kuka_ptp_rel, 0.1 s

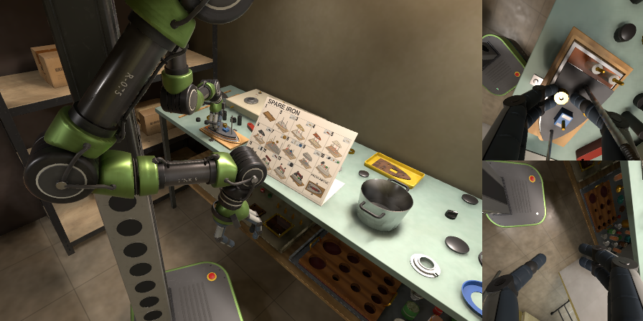R joints -3 -48 130 0 -104 1, 160 -217 152, 31 1 -95, 95 4 31, 49, tips 0 -34 146, 12 32 147, -12 32 147. L joints 60 -7 88 8 -42 167, 286 552 57, -1 -1 -100, 63 78 -1, 19, tips 0 20 145, 12 -15 147, -12 -16 147. Torso joints 827. Base. Camera -29 -694 775, 28 76 -59, 95 -31 4

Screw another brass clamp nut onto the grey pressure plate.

R: GRIP(49.5)
L: PTP_REL {A1 1.53, A2 0.69, A3 -0.67, A4 7.01, A5 -3.84, A6 -12.81}
L: GRIP(0.0)
L: SET_thumb({thumb_x 0.0, thumb_y -2.8, thumb_z -0.9})
L: SET_index({index_x 0.0, index_y 2.1, index_z -0.7})
L: SET_middle({middle_x 0.0, middle_y 2.1, middle_z -0.8})
